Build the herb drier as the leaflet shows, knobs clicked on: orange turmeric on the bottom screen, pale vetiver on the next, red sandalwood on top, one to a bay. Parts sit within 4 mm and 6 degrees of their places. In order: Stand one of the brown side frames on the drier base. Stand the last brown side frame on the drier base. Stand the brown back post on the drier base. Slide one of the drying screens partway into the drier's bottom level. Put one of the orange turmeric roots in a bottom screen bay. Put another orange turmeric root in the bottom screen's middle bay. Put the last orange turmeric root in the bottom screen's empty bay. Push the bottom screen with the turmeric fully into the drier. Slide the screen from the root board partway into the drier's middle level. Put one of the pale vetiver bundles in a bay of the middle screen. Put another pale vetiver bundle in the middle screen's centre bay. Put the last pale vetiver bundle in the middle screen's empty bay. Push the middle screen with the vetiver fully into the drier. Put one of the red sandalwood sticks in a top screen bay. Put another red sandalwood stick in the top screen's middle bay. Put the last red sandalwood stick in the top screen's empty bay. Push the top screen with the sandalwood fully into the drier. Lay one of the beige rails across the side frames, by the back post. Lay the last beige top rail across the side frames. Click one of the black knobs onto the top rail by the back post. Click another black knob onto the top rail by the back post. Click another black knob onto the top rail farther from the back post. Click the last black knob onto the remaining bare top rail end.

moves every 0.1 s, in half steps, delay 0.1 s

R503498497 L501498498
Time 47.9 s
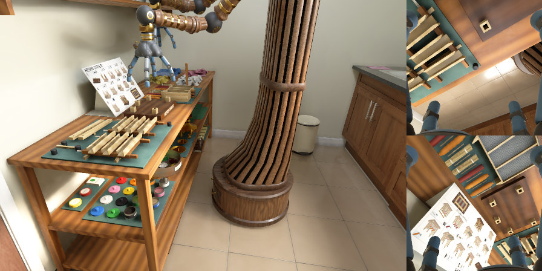C526 R429538667500600500504500400195t500390679i609500679m500609679r391500679e497477745 L438566549500600500497500600195t500610679i610500679m500390679r390500679e518503616

Li503500499r497500499
L504500499i513500495r487500495
L504500499i523500489r477500489
Li525500486r471500483
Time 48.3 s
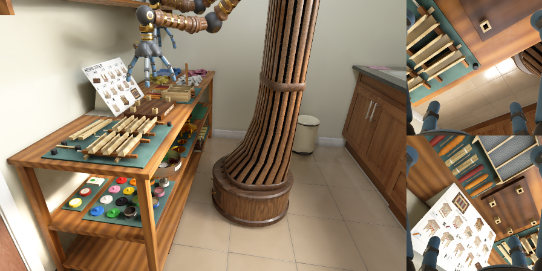C526 R429538666500600500504500400195t500390679i609500679m500609679r391500679e497477745 L438566549500600500497500600195t500610679i617500676m500390679r383500676e518503616

Li523500484r477500484
Li515500488r486500489
Li510500492r493500494
Lr496500497
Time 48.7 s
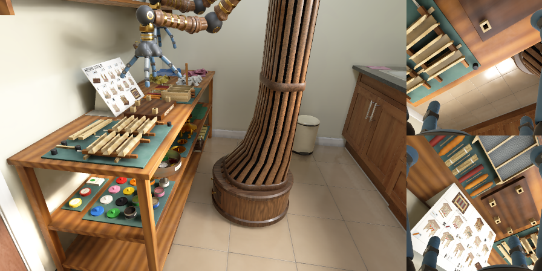C526 R429538666500600500504500400195t500390679i609500679m500609679r391500679e497477745 L438566549500600500497500600195t500610679i643500660m500390679r357500660e518503616

Lt500499500m500501500
L495496491499502502500t500494500m500506500
L484492481498506507500t500489500m500512500
L466486468495512512500t500489500m500512500
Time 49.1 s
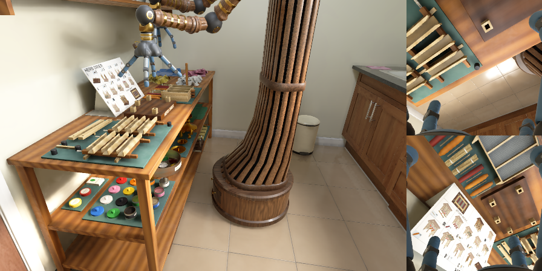C526 R429538667500600500504500400195t500390679i609500679m500609679r391500679e497477745 L437565548499600499498501600192t500606679i646500657m500394679r354500657e518503616

L450480454492518517500t500491500m500511500
R501498498 L438478442489522520500t500494500m500510500
L430474434486524525500t500495500m500504500
L431470432486526525500t500495500m500504500
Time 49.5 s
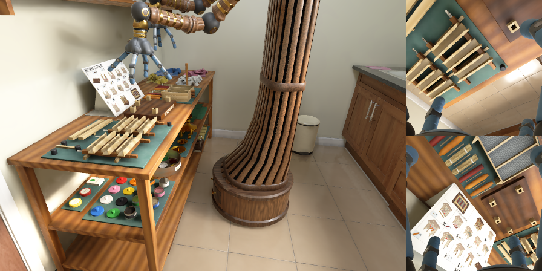C526 R429538666500600500504500400195t500390679i609500679m500609679r391500679e497477745 L424561537486599493512508599166t500594679i646500657m500408679r354500657e514503610

L436468433486526525500t500501501i499500501m500506501r501500501
L440468434489528526500t500490502i495500504m500524501r504500503e477500461
L445468436489530526500t500499500i499500500m500501500r501500500e477500461
L451466437488528524500t500496499m500503499r499500499
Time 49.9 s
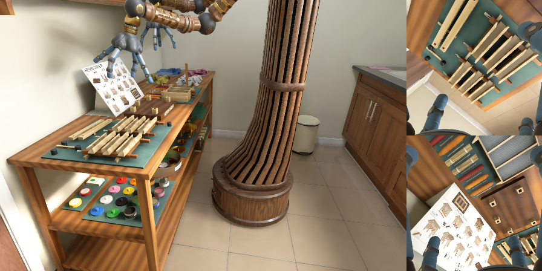C526 R429538666500600500504500400195t500390679i609500679m500609679r391500679e497477745 L409554523468594490530520593147t500588681i644500660m500421680r356500660e509504601

L458464439488528524500t500502498i503500497m500488499
L464462439490530524500m500493499
L469462440489532522500i501500500
L476462442491532521500i501500500
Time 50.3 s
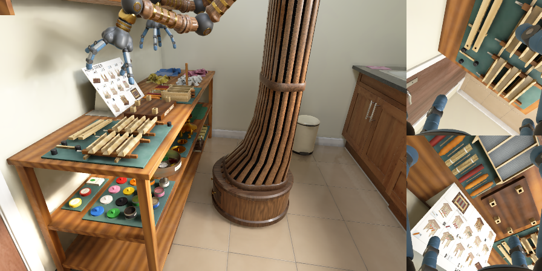C526 R429538667500600500504500400195t500390679i609500679m500609679r391500679e497477745 L399546511452587492546533582156t500588679i646500657m500413679r354500657e505504592

L483462447491532521500
L492460450491532519500
L499460452493532519500
L505460457495532518500e482492451
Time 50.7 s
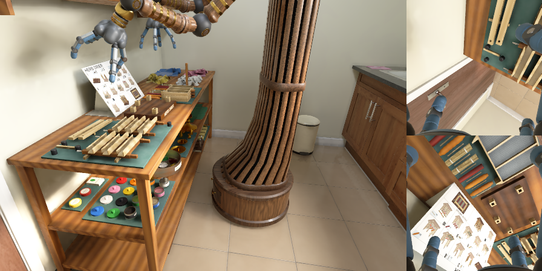C526 R429538666500600500504500400195t500390679i609500679m500609679r391500679e497477745 L395538500439579499559546566157t500588679i646500657m500412679r354500658e502505581

L512460459494534516500e482490451
L519460464494534514500e486492448
L526462468493534512500e487492447
L534462474495536512500
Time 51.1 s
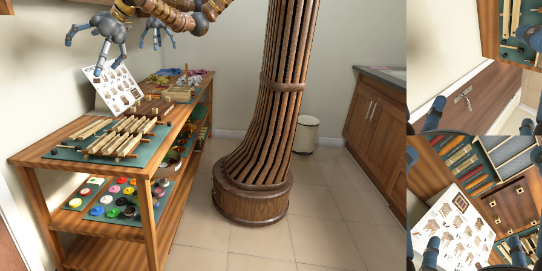C526 R429538666500600500504500400195t500390679i609500679m500609679r391500679e497477745 L397529492432573512568556547157t500588679i646500657m500412679r354500658e499504570

L540462479494536510500
L545464483496536507500
L551468488495536505500
L548474493497534503500
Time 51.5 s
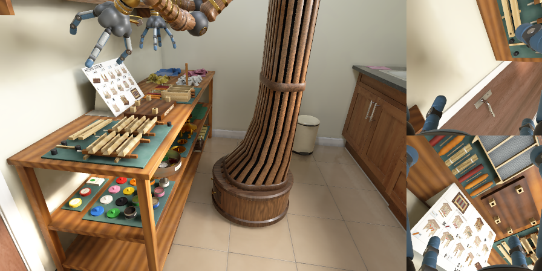C526 R429538666500600500504500400195t500390679i609500679m500609679r391500679e497477745 L406521488433569527574562524157t500588679i646500657m500412679r354500658e497503559

L543480498496528501500
L539482499496526501500e516510452
L532482495496522499500e544532428
L527490499498516499500e566544417
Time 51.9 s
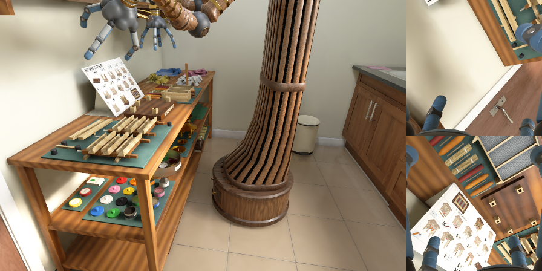C526 R429538666500600500504500400195t500390679i609500679m500609679r391500679e497477745 L415517488439570538577564505157t500588679i646500657m500412679r354500658e499504550

L524498506499514498500e563538429
L525500508502512499500e550524442
L520498505502512499500e542516449
L520496505500512500500e539510448
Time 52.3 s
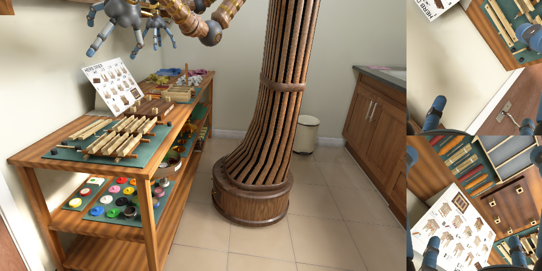C526 R429538666500600500504500400195t500390679i609500679m500609679r391500679e497477745 L420516489446572543578562495157t500588679i646500657m500412679r354500658e514513532

L523496508498516499500e542510443
L528498511498518499500e547506437
L532498510497520497500e546500435
L532500510497522497500e544494436
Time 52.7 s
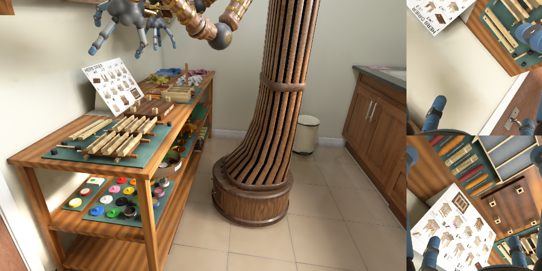C526 R429538666500600500504500400195t500390679i609500679m500609679r391500679e497477745 L425516491452574547578561484157t500588679i646500657m500412679r354500658e522515523

L533504514496524495500e542490434
L533506516496526493500e540484433
L533510520493528491500e536478434
L532516524491532490500e530472436
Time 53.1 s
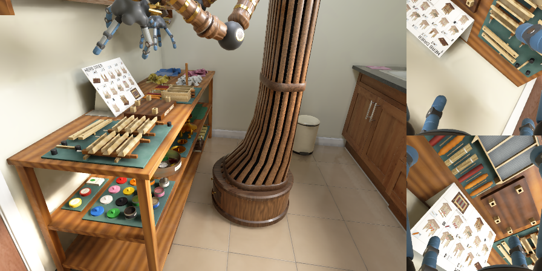C526 R429538666500600500504500400195t500390679i609500679m500609679r391500679e497477745 L432517494465578552576556467157t500588679i646500657m500412679r354500658e532513509

L528522527490534488500e521468440
L522526527489534489500e510466447
L516532527489534489500e502464454
L510538528489532489500e492460457
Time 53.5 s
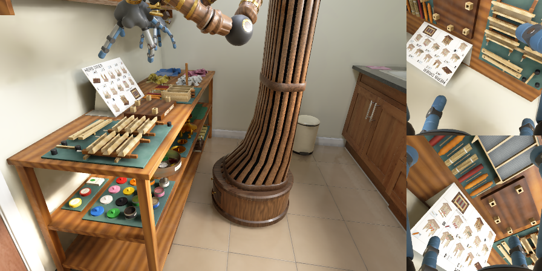C526 R429538666500600500504500400195t500390679i609500679m500609679r391500679e497477745 L438523499485585551568546443157t500588679i646500657m500412679r354500658e538508496

L504544528487532489500e487456460
L498548530485532490500e477452463
L492554529485532492500e468450467
L485558529485532492500e460446474
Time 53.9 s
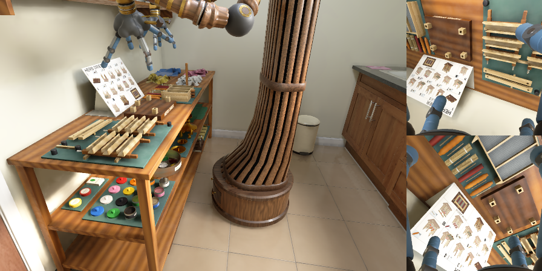C526 R429538666500600500504500400195t500390679i609500679m500609679r391500679e497477745 L438534505504590543555534423157t500588679i646500657m500412679r354500658e537499488

L477564529484534494500e449440479
L469570529485534498500e441450498
L464576527484532502500e435472520
L457580526483532505500
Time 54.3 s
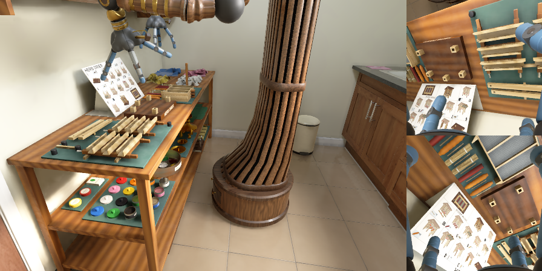C526 R429538666500600500504500400195t500390679i609500679m500609679r391500679e497477745 L433550510518594530534523409157t500588679i646500657m500412679r354500658e527488484

L451584524484532509500
L446586523484530511500
L446586521483530515500
L443584518484530519500
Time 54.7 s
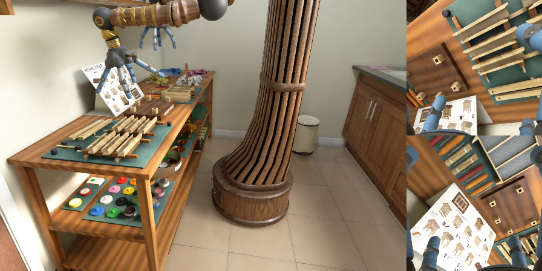C526 R429538666500600500504500400195t500390679i609500679m500609679r391500679e497477745 L420572515518598512506511401157t500588679i646500657m500411679r354500658e511486496

L446580515485526521500
L450574514487524520500
L460558511488520518500
L474538509492512515500
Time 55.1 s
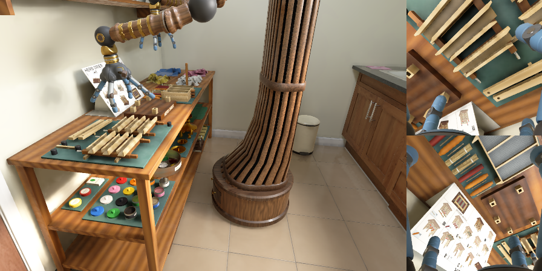C526 R429538666500600500504500400195t500390679i609500679m500609679r391500679e497477745 L409587516509600502488503401157t500588679i646500657m500411679r354500658e504487504

L487520506496506509500
L497506503
hold
hold
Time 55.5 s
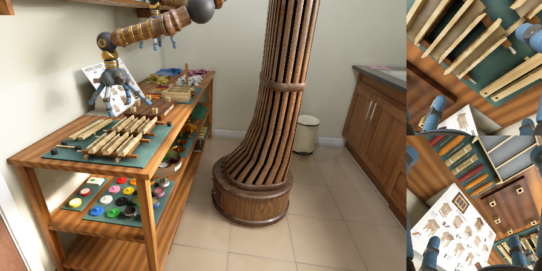C526 R429538666500600500504500400195t500390679i609500679m500609679r391500679e497477745 L406591517505600499483500401157t500588679i646500657m500411679r354500658e503488508

hold
hold
hold
L505496503
hold
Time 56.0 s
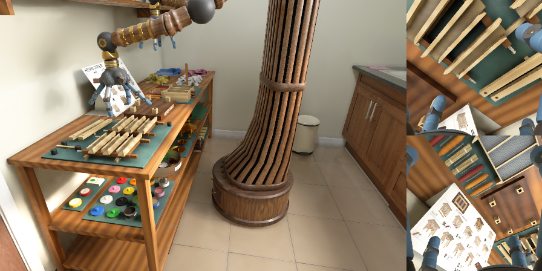C526 R429538666500600500504500400195t500390679i609500679m500609679r391500679e497477745 L406591517504600499483500401157t500588679i646500657m500411679r354500658e503489508

hold
hold
R502498501 L504496501
hold
Re495502495 Le491502507
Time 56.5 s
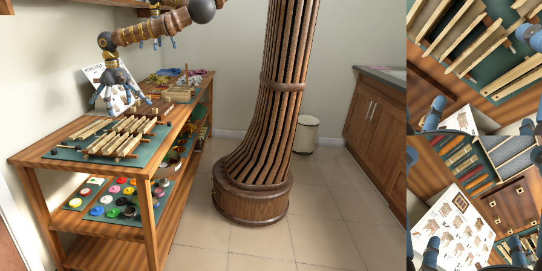C526 R429538666500600500504500400195t500390679i609500679m500609679r391500679e497477745 L406591517504600499483500401157t500588679i646500657m500411679r354500658e503489507

Re493506496 Le493506504
Re493508496 Le492508502
Re491508496 L502496501e492510502
Re491510496 Le492512500
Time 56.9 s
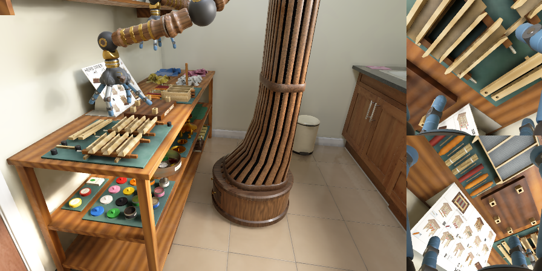C526 R429538666500600500504500400195t500390679i609500679m500609679r391500679e497478746 L406591517504600499483500401157t500588679i646500657m500411679r354500658e504491506

Re491512496 Le494514500
R502496501e489512497 Le493516498
Re489514497 Le493516498
Re489516497 Le493518498
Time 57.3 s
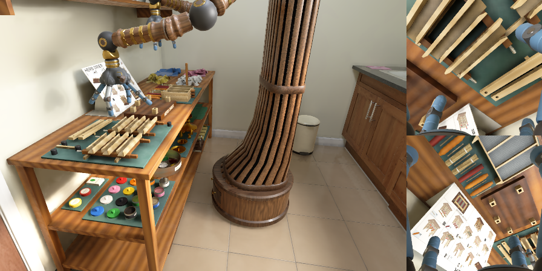C526 R429538666500600500503500400195t500390679i609500679m500609679r391500679e496481746 L406591517504600499483500401157t500588679i646500657m500411679r354500658e505495504

Re488518495 L502496501e493520496
Re486518495 Le493522496
Re487518497 Le493524496
Re487518497 Le493524496
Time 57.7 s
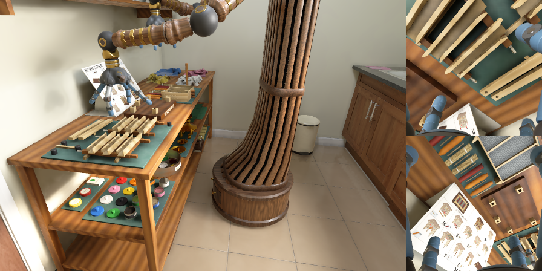C526 R429538666500600500504500400195t500390679i609500679m500609679r391500679e494485746 L406591517504600499483500401157t500588679i646500657m500411679r354500658e506500501

Re486520495 Le493524496
Re486520495 Le493524496
Re486520495 Le491524496
Re486520495 Le491524496
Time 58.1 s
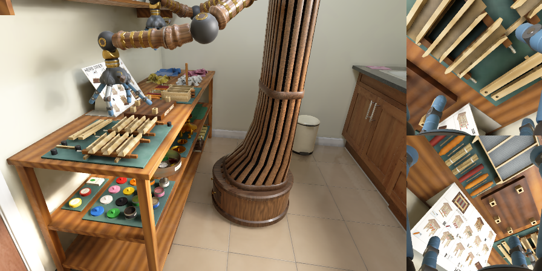C526 R429538666500600500503500400195t500390679i609500679m500609679r391500679e492490747 L406591517504600499483500401157t500588679i646500657m500411679r354500658e506508497

Re486520495 Le491524496
Re486520494 Le491526496
Re486520494 Le491526496
Re486520494 Le491526496
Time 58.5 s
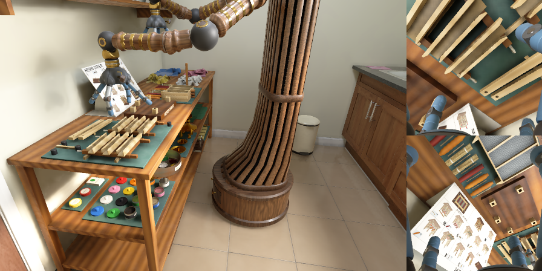C526 R429538666500600500504500400195t500390679i609500679m500609679r391500679e490494747 L406591517504600499483500401157t500588679i646500657m500411679r354500658e506512495

Re486520494 L502498499e489524497
Re488520493 Le489524499
Re488520493 Le489524499
Re488518493 Le489524499
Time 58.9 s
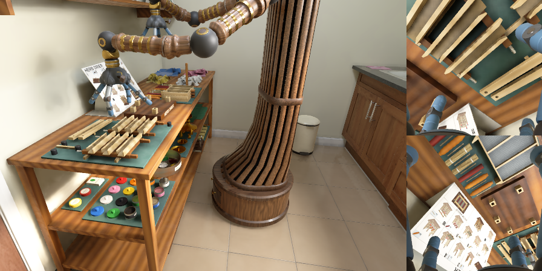C526 R429538666500600500504500400195t500390679i609500679m500609679r391500679e488498747 L406591517504600499483500401157t500588679i646500657m500411679r354500658e506518493

Re488518493 Le489524499
Re488518493 Le487522499
Re488518493 Le487522499
Re487520491 Le487522499
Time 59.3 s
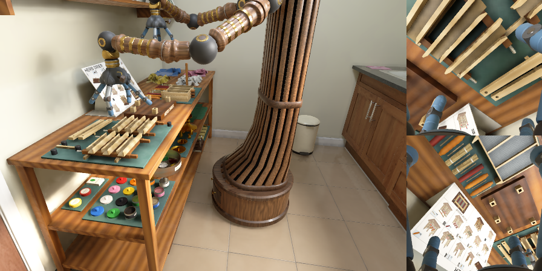C526 R429538666500600500504500400195t500390679i609500679m500609679r391500679e486502747 L406591517504600499483500401157t500588679i646500657m500411679r354500658e505524491

Re487520491 Le488524501
Re490516493 Le488522501
R502500501e490514493 Le488518501
Re492512494 Le490514503
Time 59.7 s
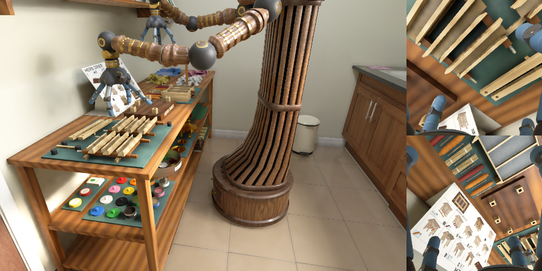C526 R429538666500600500504500400195t500390679i609500679m500609679r391500679e484507746 L406590517504600499483500401157t500588679i646500657m500411679r354500658e504531489

Re492510494 L502500501e491512505
Re494510493 Le491510505
Re494510493 Le491510505
Re494508493 Le491508505
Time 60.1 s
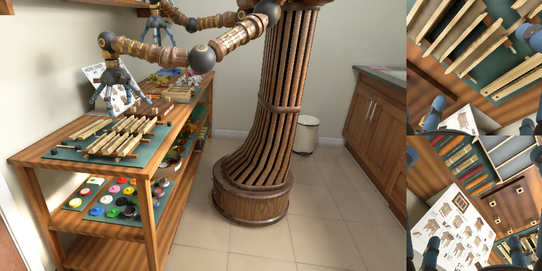C526 R429538666500600500504500400195t500390679i609500679m500609679r391500679e483509745 L406591517504600499483500401157t500588679i646500657m500411679r354500658e504533489

Re494508493 Le491508505
R502500501
L502500501
Re496502495 Le493502506
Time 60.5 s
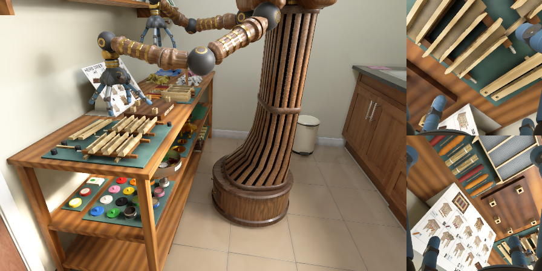C526 R429538666500600500504500400195t500390679i609500679m500609679r391500679e483510745 L406591517504600499483500401157t500588679i646500657m500411679r354500658e503535488

hold
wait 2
L502498501
hold
R507502502501502502500t500504500i496500500m500496500r504500500
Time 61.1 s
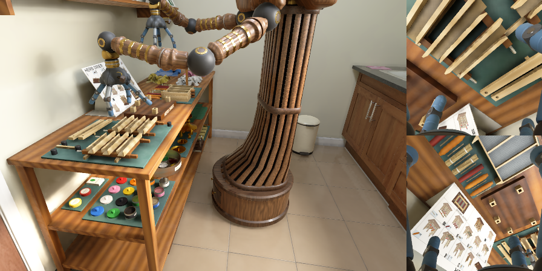C526 R429538666500600500504500400195t500390679i609500679m500609679r391500679e483510745 L406591517504600499483500401157t500588679i646500657m500411679r354500658e503535488

R515508508504504505500t500510500i490500500m500490500r510500500e509482516
R529516515505506509500t500512500i488500500m500488500r512500500e523464539
R546526525506510513500t500510500i489500500m500489500r511500500e538454556
R559536533507514519500t500507500i489500500m500489500r511500500e548444561
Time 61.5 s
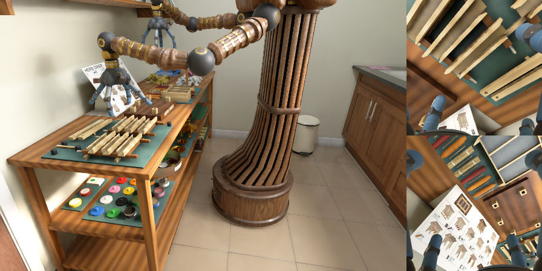C526 R432540668496600503501503400181t500400679i600500679m500600679r400500679e486506750 L406591517504600499483500401157t500588679i646500657m500411679r354500658e503535488

R568546541508516523500t500505500i489500500m500489500r511500500e559438571
R570552549503514524500t500505500i489500500m500489500r511500500e572468573
R566550558492510523500t500506500i489500500m500489500r511500500e591520581 Le493502506
R560542566483502515500t500507500i489500500m500489500r511500500e613554585
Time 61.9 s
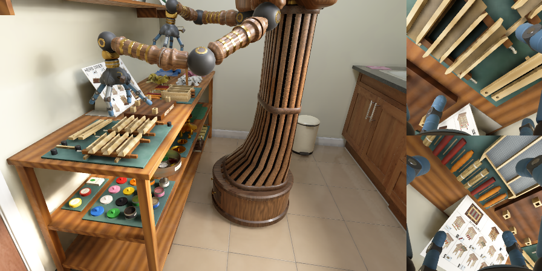C526 R445550676480598509489507401160t500408679i587500679m500587679r413500679e499495765 L406591517504600499483500401157t500588679i646500657m500411679r354500658e503535488

R553528579479496500500t500508500i489500500m500489500r511500500
R550516584480496487500t500509500i489500500m500489500r511500500
R555514580487500477500t500509500i489500500m500489500r511500500
R557514569497502474500t500509500i488500500m500488500r512500500
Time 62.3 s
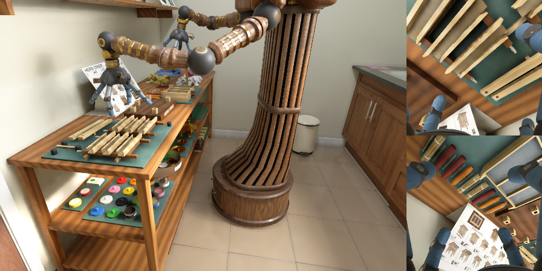C526 R457557692477597496489493401137t500417679i574500679m500574679r426500679e526507783 L406591518504600499483500401157t500588679i646500657m500411679r354500658e503535489

R555514557505504474500t500509500i488500500m500488500r512500500
R551512542508506477500t500509500i488500500m500488500r512500500e514482506
R539510529510506483500t500511500i487500500m500488500r512500500e504478505
R526506518507504490500t500512500i487500500m500487500r513500500
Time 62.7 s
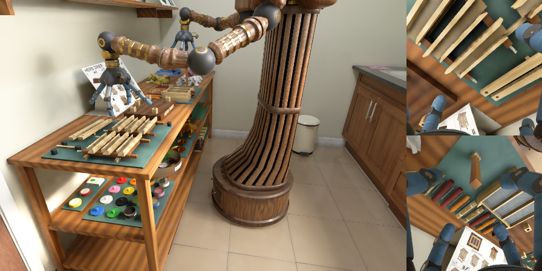C526 R470561706496600498484497401109t500430679i559500679m500559679r441500679e539506788 L406591517504600499483500401157t500588679i646500657m500411679r354500658e503535489

Rt500512500i487500500m500487500r513500500
Rt500513500i487500500m500487500r513500500
Rt500513500i487500500m500487500r513500500
Rt500513499i487500499m500487499r513500499
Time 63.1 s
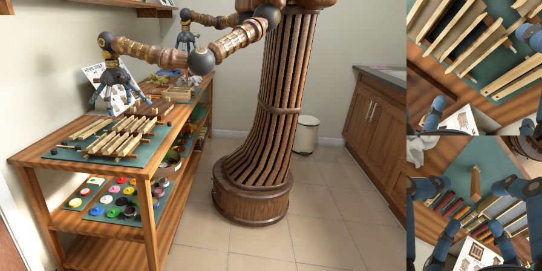C526 R472562708499600500483500401083t500443679i546500679m500546679r454500679e539505788 L406591517504600499483500401157t500588679i646500657m500411679r354500658e503535488

Rt500513499i487500499m500487499r513500499
Rt500513500i488500500m500488500r513500500
R504498499t500512500i495500500m500495500r505500500
Rt500511500i495500500m500495500r505500500
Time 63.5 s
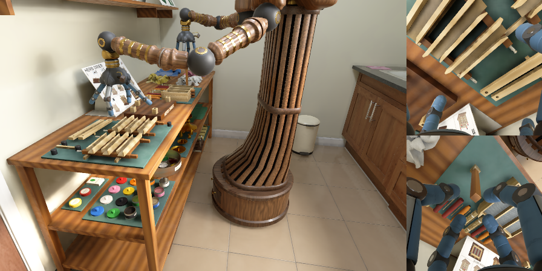C526 R472562708499600500483500401052t500460679i531500679m500531679r469500679e539505788 L406591517504600499483500401157t500588679i646500657m500411679r354500658e503535488

R504498499t500504500i496500499m500496499r504500499
Rt500508496i483500493m500483493r517500493
Rt500503500i499500500m500499500r501500500
Rt500503501
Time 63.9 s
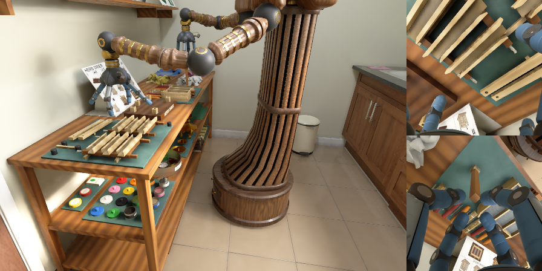C526 R472562708499600500483500401034t500470678i523500678m500524678r477500678e539505788 L406591517504600499483500401157t500588679i646500657m500411679r354500658e503535488

L502500499
Rt500503498i496500498m500496498r504500498 L498510501
Rt500502500i501500501m500501501r499500501 L490524501
L480546503
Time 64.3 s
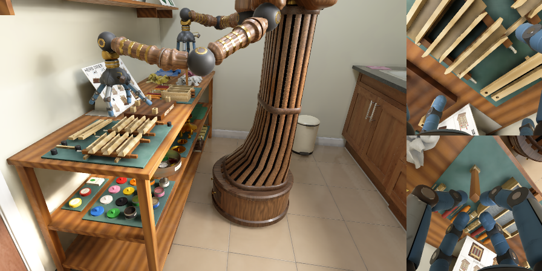C526 R473562708499600500483500401032t500473679i524500678m500524678r476500678e539505788 L406592518504600499483500401157t500588679i646500657m500411679r354500658e503536489

L472564504
Ri502500500m500502500r498500500 L476572504
Rm500501500r499500500 L484570502e487516527
L492556500
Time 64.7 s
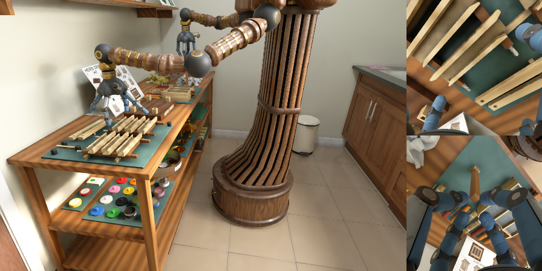C526 R472562708499600500483500401031t500474679i525500679m500525679r475500679e539505788 L401605518505600500483500401157t500588679i646500657m500411679r354500658e499539495

L498538499
L502520499
L502506501
hold
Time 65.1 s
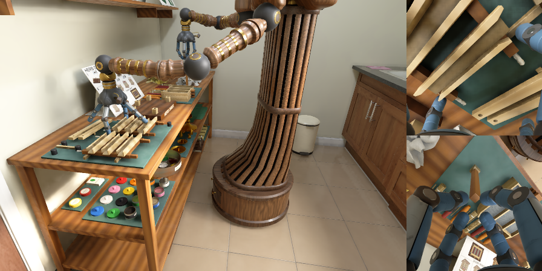C526 R472562708499600500483500401032t500474679i525500679m500526679r475500679e539505788 L399614518505600499483500401157t500588679i646500657m500411679r354500658e499542497

hold
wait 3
L503498497
hold
hold
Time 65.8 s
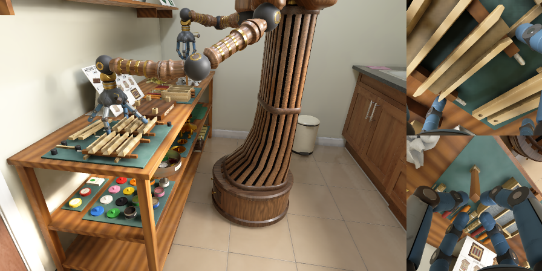C526 R472562708499600500483500401032t500474679i525500679m500526679r475500679e539505788 L399614518504600499483500401157t500588679i646500657m500411679r354500658e499542497

hold
Lt500494500m500504500
Lm500505500
Lm500505500
Lm500505500
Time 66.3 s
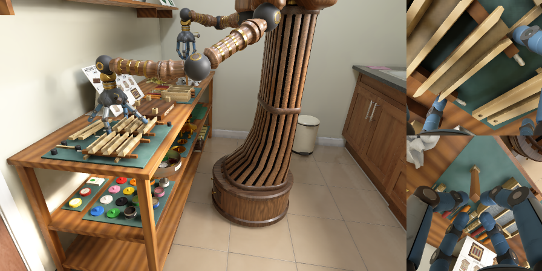C526 R472562708499600500483500401032t500474679i525500679m500526679r475500679e539505788 L399614518504600499483500401149t500583679i646500657m500415679r354500658e499542497

Lm500505500
Lt500499500m500505500
Lt500497500m500499500
Lt500496500
Lt500498500m500506500
Lt500485500i497500503m500526499r504500503
Lt500473498i493500506m500544494r507500506
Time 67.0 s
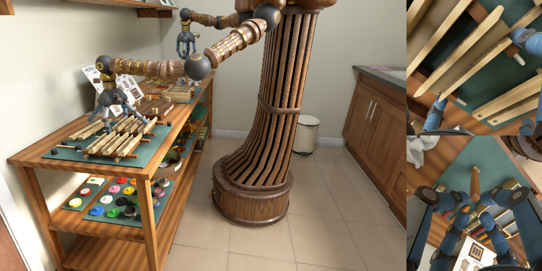C526 R472562708499600500483500401032t500474679i525500679m500526679r475500679e539505788 L399614518504600499483500401143t500581679i646500657m500418679r354500658e499542497

Lt500466495i491500508m500550490r508500506
Lt500466495i492500507m500548490r508500506
Lt500464494i492500506m501549489r508500506
L502496499501500504500i490500507r508500505
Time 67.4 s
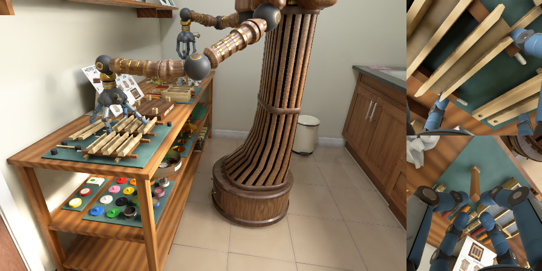C526 R472562708499600500483500401032t500474679i525500679m500526679r475500679e539505788 L399614518505600499483500401139t500580679i643500661m499421679r363500665e499542497

L504488499501500510500i488500509r508500505
L510478497503500518500i489500508r508500505
L515464496505500526500t500465495m501550489r508500505
L522450496505500534500r508500505
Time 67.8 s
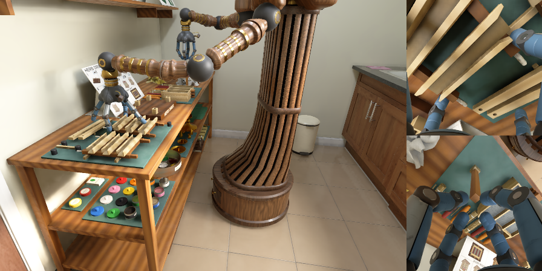C526 R472562708499600500483500401032t500474679i525500679m500526679r475500679e539505788 L400610518498600500483500401139t500579679i634500667m499421679r373500671e502542494

L528442494507500540500m502550489r509500504
L533438493507500542500e596538449
L537438492507500542500r505500502
L542438493506500538500
